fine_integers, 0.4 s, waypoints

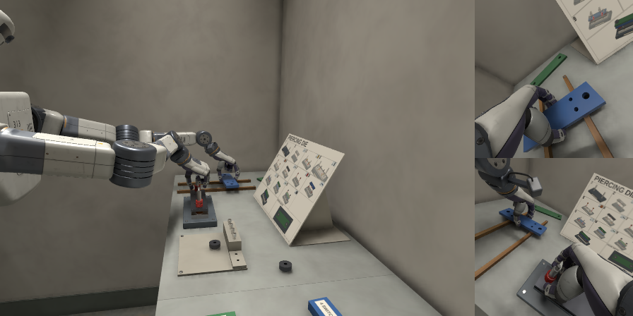R 619 173 859, 1 29 -96, 100 2 1, 21, tips 15 22 124, 15 72 126, 6 44 74, -10 40 66, -21 39 60. L 792 356 817, 3 0 -100, -100 8 -3, 50, tips 16 -14 125, 23 -79 126, 7 -79 126, -10 -41 57, -22 -42 51. Base. Camera 431 -903 1209, 30 93 -22, 95 -31 0
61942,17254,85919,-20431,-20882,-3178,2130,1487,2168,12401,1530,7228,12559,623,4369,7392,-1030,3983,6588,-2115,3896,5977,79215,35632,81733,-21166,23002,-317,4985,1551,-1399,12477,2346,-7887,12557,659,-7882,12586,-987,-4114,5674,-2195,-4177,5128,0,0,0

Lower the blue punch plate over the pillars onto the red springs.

61794,17175,86054,-20440,-20899,-3224,2070,1494,2117,12402,1524,7264,12561,659,4350,7346,-1035,3992,6579,-2081,3886,5987,79143,35541,84701,-21134,22974,-370,3485,1816,-4941,11552,2180,-6064,12239,616,-5967,12041,-990,-4242,5595,-2155,-4170,5125,2,2,0
